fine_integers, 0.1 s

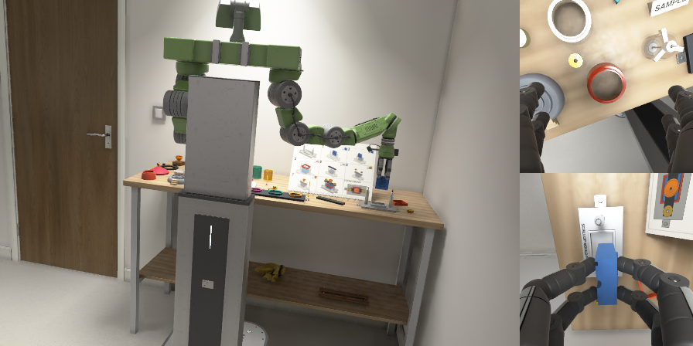R 345 -663 154, 0 0 -100, 100 -2 0, 17, tips 18 -16 146, 18 17 146, -18 17 146, -18 -16 146. L 344 182 160, 5 -11 -99, -38 -92 9, 126, tips 18 74 147, 18 -74 147, -18 -74 147, -18 74 147. Base. Camera -1564 -412 544, 96 17 -22, 19 -98 8
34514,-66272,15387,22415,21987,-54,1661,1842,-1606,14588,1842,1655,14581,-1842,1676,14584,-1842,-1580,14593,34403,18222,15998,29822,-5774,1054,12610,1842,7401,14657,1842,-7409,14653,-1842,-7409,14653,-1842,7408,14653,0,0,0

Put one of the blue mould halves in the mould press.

34509,-66215,14546,22416,21985,-51,195,1842,-343,14073,1842,-167,13847,-1842,-162,13849,-1842,219,13879,34427,18225,15987,29814,-5773,1060,12610,1842,7401,14657,1842,-7409,14653,-1842,-7409,14653,-1842,7408,14653,-10,-7,0
